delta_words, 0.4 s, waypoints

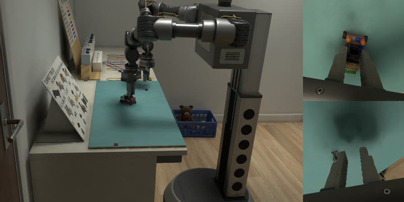R -6 599 1899, 0 100 0, 42 1 91, 21. L -82 594 1625, 0 100 0, -60 0 -80, 21. Base. Camera 668, 2 36 93, 100 -4 0

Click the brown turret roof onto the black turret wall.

R right 0 L left 1 up 18 near 6 tipaway 0 B500500500
